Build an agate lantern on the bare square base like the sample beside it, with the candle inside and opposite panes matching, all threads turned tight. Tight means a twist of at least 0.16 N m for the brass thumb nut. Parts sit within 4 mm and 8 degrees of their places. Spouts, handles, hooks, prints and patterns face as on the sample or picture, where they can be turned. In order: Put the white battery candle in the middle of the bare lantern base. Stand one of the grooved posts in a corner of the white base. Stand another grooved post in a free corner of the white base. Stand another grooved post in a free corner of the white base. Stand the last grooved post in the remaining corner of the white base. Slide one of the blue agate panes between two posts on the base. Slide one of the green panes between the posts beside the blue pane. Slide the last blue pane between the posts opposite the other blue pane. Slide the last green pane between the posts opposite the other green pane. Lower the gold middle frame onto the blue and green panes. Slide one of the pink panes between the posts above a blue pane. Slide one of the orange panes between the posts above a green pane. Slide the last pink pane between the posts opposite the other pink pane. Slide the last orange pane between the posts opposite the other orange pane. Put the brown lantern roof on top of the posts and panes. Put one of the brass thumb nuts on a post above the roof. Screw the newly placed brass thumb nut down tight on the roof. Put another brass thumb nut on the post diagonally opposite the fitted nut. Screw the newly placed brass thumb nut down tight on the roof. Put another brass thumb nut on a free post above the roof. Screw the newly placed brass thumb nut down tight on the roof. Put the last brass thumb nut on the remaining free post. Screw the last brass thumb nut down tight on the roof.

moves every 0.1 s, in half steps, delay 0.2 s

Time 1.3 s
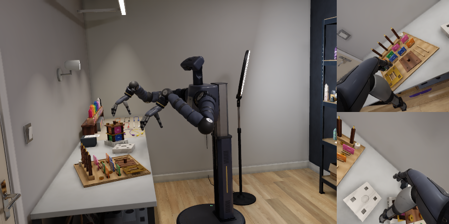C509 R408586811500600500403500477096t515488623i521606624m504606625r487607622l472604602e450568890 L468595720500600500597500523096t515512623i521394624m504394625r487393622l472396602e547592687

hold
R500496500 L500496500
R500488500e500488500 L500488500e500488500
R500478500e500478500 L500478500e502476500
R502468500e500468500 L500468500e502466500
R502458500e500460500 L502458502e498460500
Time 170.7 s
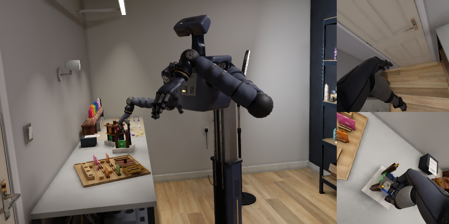C509 R416622804527596501404527499000t515534625i520550622m505549620r487568622l472570609e496569770 L497546540500600500584500555096t515512623i521394624m504394625r487393622l472396602e582543535

R502534500
R502524500
R502514500
R500506500
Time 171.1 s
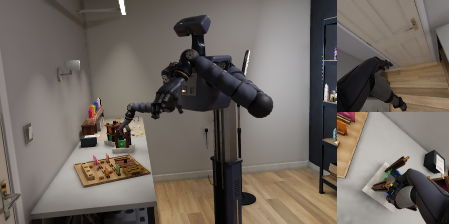C509 R416632804527596500404527499000t515534625i520550622m505549620r487568622l472570609e494571768 L497546540500600500584500555096t515512623i521394624m504394625r487393622l472396602e582543535

hold
hold
hold
hold
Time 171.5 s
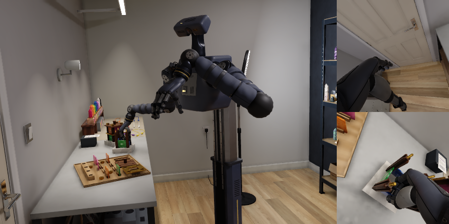C509 R416633804527596501404527499000t515534625i520550622m505549620r487568622l472570609e494571768 L497546540500600500584500555096t515512623i521394624m504394625r487393622l472396602e582543535

Rt501496500i500502500m500504501
Rt502496499
Rt503497499i499502500
Rt502495500i499503501m500504502
Rt499495500i500505501m500505502
Rt498497500i501505502m500505502
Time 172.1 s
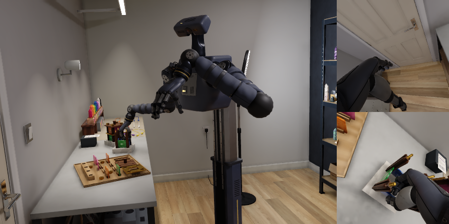C509 R416633804527596501404527499007t517531624i520552622m505553621r487568622l472570609e494571768 L497546539500600500584500555096t515512623i521394624m504394625r487393622l472396602e582543535

Rt498499500i501505502m500505502
Ri501505501m500505502
Ri500505501
Ri500503501m499503501
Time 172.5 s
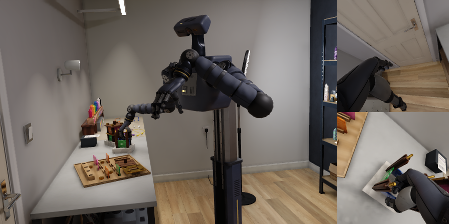C509 R416633804527596501404527499016t516527624i521558624m505559623r487568622l472570609e494571768 L497546539500600500584500555096t515512623i521394624m504394625r487393622l472396602e582543535

Ri500501501
Ri500500501
Rm500500501
R500492500
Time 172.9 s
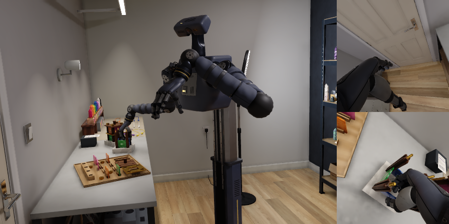C509 R416633804527596501404527499020t515527624i521562625m504562625r487568622l472570609e494571768 L497546539500600500584500555096t515512623i521394624m504394625r487393622l472396602e582543535

R500474500
R502456500
R502438500
R500428500
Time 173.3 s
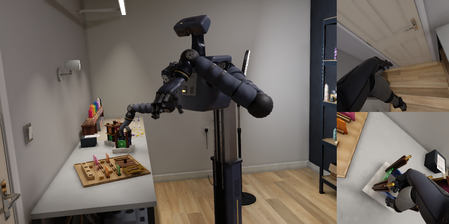C509 R416629804526596501404526499020t515527624i521562626m504562626r487568622l472570609e495570769 L497546540500600500584500555096t515512623i521394624m504394625r487393622l472396602e582543535

R500424500
R500424498498498498500
R499424494
R500438472
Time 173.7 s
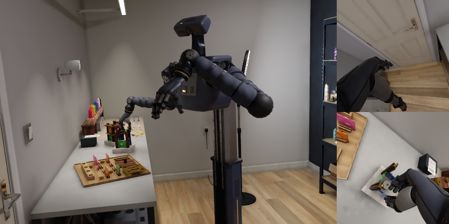C509 R416613804526596501404526499020t515527624i521562626m504562626r487568622l472570609e497565773 L497546539500600500584500555096t515512623i521394624m504394625r487393622l472396602e582543535

R501462432500498500500
R502488404500496500500
R503508394500492500500
R502518391500490502500
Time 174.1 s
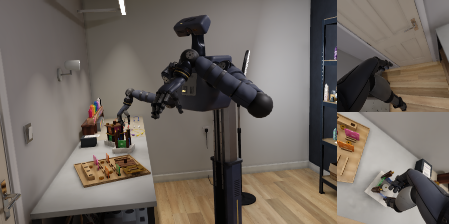C509 R416602794527596501404527497020t515527624i521562626m504562626r487568622l472570609e500566773 L497545540500600500584500555096t515512623i521394624m504394625r487393622l472396602e582543535

R499522393500488502500
R499522393500488502500e512518483
R501522393500488502500
R503524394500486502500
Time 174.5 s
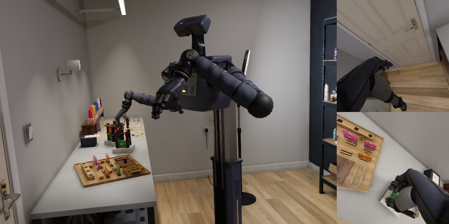C509 R416606771525597504404526490020t515527624i521562626m504562626r487568622l472570609e504572768 L497546539500600500584500555096t515512623i521394624m504394625r487393622l472396602e582543535

R502524391500486502500
R502522391500488502500
R501522393500488502500
R501522393498486502500
